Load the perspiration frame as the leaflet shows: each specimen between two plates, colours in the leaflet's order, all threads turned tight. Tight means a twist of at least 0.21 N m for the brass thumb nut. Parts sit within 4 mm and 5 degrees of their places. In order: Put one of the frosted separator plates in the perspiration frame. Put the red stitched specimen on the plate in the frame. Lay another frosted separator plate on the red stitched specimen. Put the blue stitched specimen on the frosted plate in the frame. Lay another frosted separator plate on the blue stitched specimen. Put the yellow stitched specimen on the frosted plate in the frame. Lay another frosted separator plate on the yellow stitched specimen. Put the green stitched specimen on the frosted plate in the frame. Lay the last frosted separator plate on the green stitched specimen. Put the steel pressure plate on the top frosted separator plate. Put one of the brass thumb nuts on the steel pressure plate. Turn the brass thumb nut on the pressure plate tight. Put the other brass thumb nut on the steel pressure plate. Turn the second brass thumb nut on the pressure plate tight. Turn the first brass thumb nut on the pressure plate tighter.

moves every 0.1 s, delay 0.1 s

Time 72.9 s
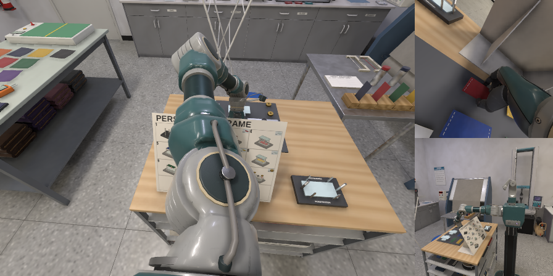C550 R533653375500600499491499400017t515525625i515570625m506543575r490540566l479539560e494550354 E414550

hold
R500499497t500494500i500503500
R499500496t500493500
Ri500503500
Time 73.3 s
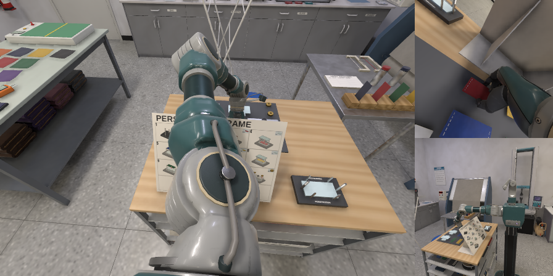C550 R533653375500600499491499400019t515523625i515570625m506543575r490540566l479539560e493550354 E414550

R499500498t500497500
R500500499499500501500t500495500i500504500
Ri500505500
R500499498t500495500i500504500
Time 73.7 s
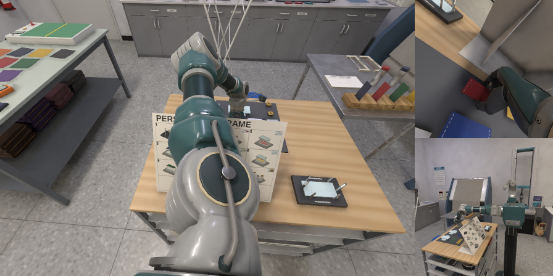C550 R533653374500600499491499400025t515519624i515575625m506543575r490540566l479539560e494551354 E414550

Rt500495500i500501500
Rt500493499i500503500
Rt500496500
Rt500498500
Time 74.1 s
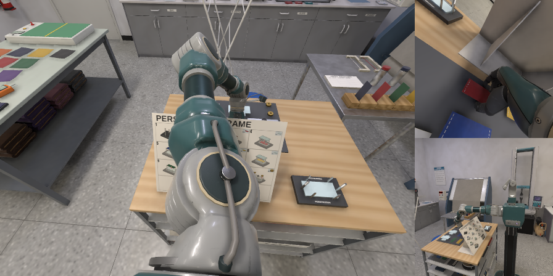C550 R533653374500600499491499400032t515514624i515577625m506543575r490540566l479539560e494550354 E414550

Rt500501500
Rt500502500
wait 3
R499499501t500501500
R499499503t500503500i500497500
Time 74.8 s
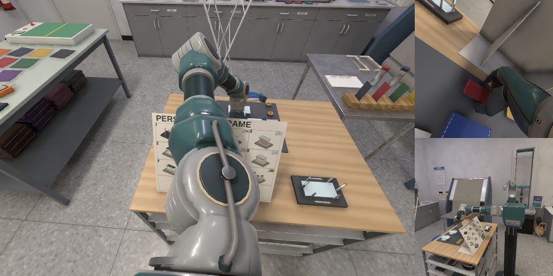C550 R533653374500600498491498400034t515513624i515580625m506543575r490540566l479539560e494550354 E414550

R500499503t500508500i500491500
Rt500502500i500498500
Rt501506499i501494499m500500498r500500498l500500499
Rt501509499i501492499m500500497r500500497l501500497
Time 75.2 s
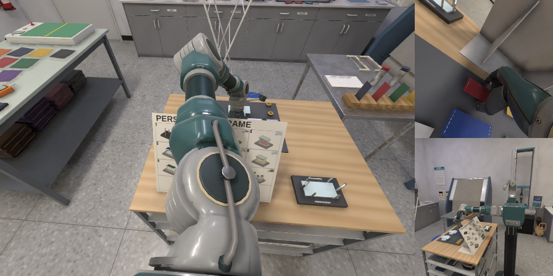C550 R533653376500600498491498400026t515518624i515575625m506543575r490540566l479539560e495551354 E414550

R499499498i501491499m500500497
Rm500500497r500500497l501501497
Rt500508499i501492499m500500497r500500497l501500497
Rm500500497
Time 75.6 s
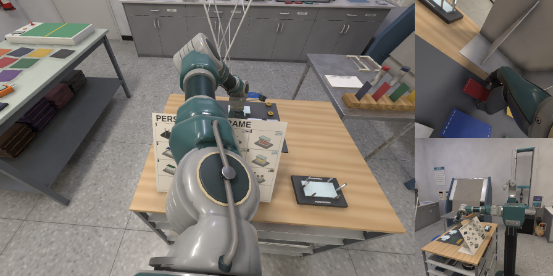C550 R533653375500600498491498400022t516521624i516572625m506543571r490540562l479539556e494551354 E414550

Rt500509499m500500497r500500497l500500498
Rm500500497r500500497l500500498
hold
Rm500500497r499501498l500501498
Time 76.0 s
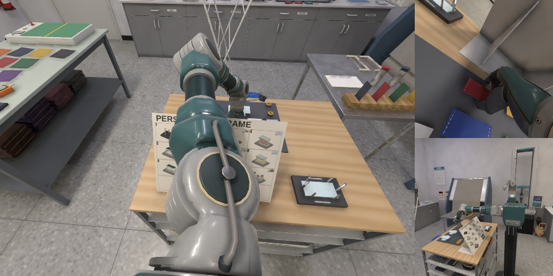C550 R533653376500600498491498400022t515521624i516572625m506543567r491540559l479539553e494551354 E414550

R500498498
R500492498
R500483499m500501498r500501499l500501499
R502474500501501499500
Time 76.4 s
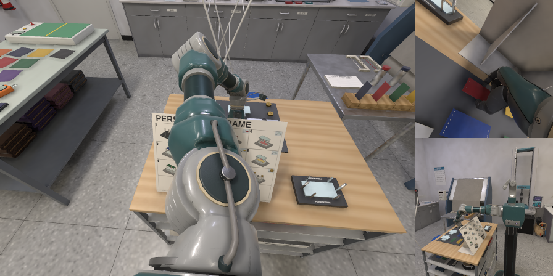C550 R533650376500600499491499400022t515521624i516572626m506544564r490541557l479540552e492550354 E414550

R507470500502503499500
R519477502504509498500m500501499r500501499l500501499
R531488503506514498500
R538495504507517498500
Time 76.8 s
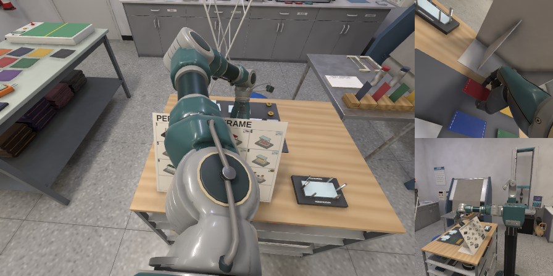C550 R539641377502600503482503402022t515521624i516572626m506545563r490542556l478542551e489548354 E414550

R538497504508517498500
R536497502508517498500
R535497501508517498500
R534497500508517498500
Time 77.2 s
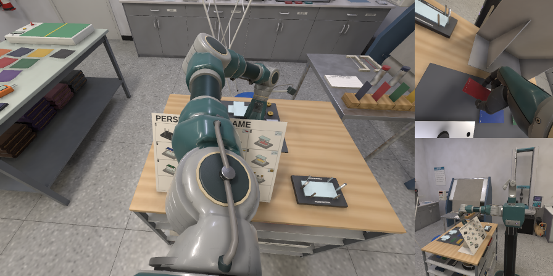C550 R556640379507599513456515412022t515521624i516572626m506545562r490542556l478542551e502552354 E414550

R533498499508517498500
R532498497508517499500
R531497495508517499500
R530496494508517499500
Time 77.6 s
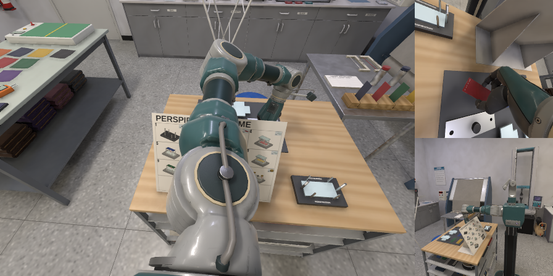C550 R570639379514597521436525427022t515521624i516572626m506545562r490542556l478542551e512554354 E414550

R528496492508517499500
R526496489508517499500
R525495487508517499500
R523495485507518499500
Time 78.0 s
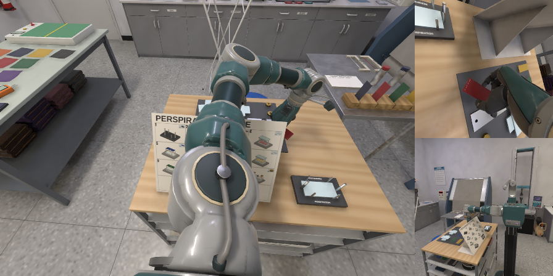C550 R581638376520594526422532446022t515521624i516572626m506545562r490542556l478542551e517555353 E414550

R521494483507518500500
R519494481507517500500
R517494479507517500500
R515494478507518501500t502508498r500501500
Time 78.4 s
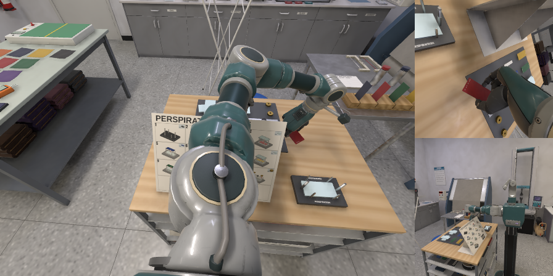C550 R591635368528591529410536474022t515521624i516572626m506545562r490542556l478542551e523556351 E414550

R513494477506518502500
R511494476506517502500
R510494476506517502500
R508494476505518503500
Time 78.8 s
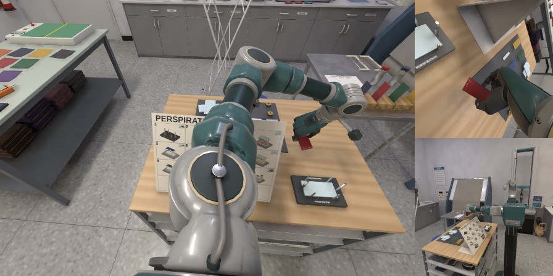C550 R596633360533590530406535498022t516521624i516572626m506545562r490543556l478542551e526556350 E414550

R507495476505518504500
R506496477505518505500
R505496477504517505500
R504496477504517506500
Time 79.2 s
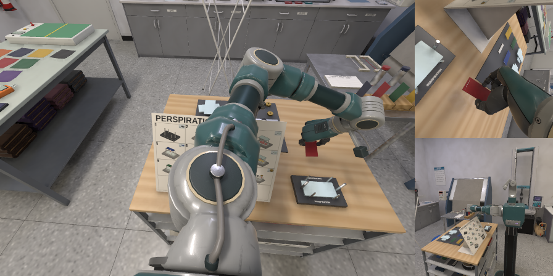C550 R600631349534590526408527528022t516521624i516572626m506545562r490543556l478542551e532556348 E414550

R503495479504517506500t499508499
R503496479504518506500
R502497480503517507500
R502497481503517507500
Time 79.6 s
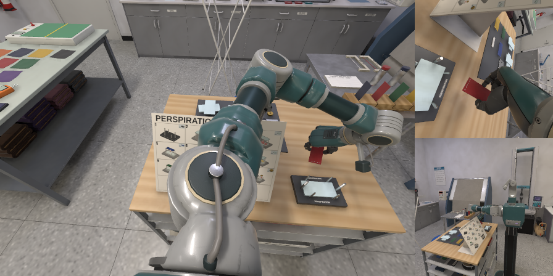C550 R601630341532592522416517552022t515521624i516572626m506545562r490543556l478542551e537556346 E414550

R502497483503517507500
R501498483502517507500
R501498483502517508500
R501498484502517508500
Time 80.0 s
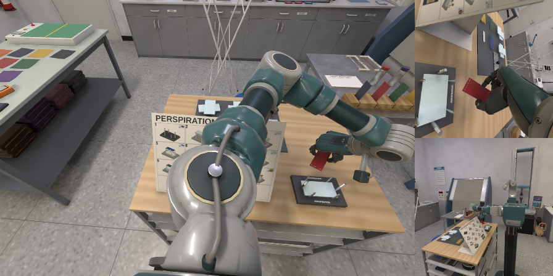C550 R602630335528594518428508569022t515521624i516572626m506545562r490543556l478542551e540556345 E414550

R501498485501517507500
R500499485501517507500
R500499485500518507500
R500500486500518508500
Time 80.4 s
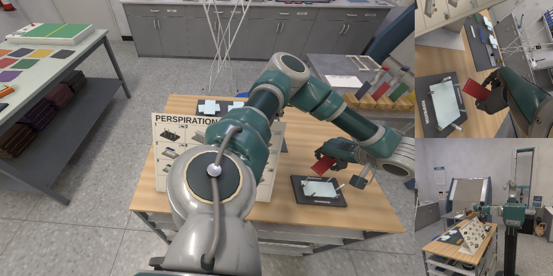C550 R602629328521597513450499587022t515521624i516572626m506545562r490543556l478542551e544556342 E414550

R500500486500517508500t502508499
R500500486500517507500
R500500487499517507500
R500501487498517507500
